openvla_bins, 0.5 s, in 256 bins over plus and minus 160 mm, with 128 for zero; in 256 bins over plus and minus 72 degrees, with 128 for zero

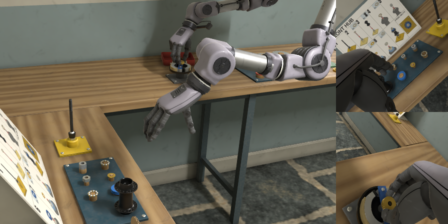R 58 -223 2016, -3 90 43, -69 30 -66, 21, tips 15 30 124, 22 66 125, 5 65 125, -11 40 59, -27 38 54. L 6 50 1216, -5 90 43, 97 -5 22, 96, tips 15 12 123, 26 -105 124, 5 -106 125, -16 -106 122, -40 -102 103. Base. Camera 1524, 5 -90 -43

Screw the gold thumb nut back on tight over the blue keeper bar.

127 128 128 124 216 171 16 128 128 128 128 127 128 128 128 128 128 129 126 128 129 127 128 128 128 128 128 128 255 128 128 128 128 128 128 128 128 128 128 128 128 128 128 128 128 128 128
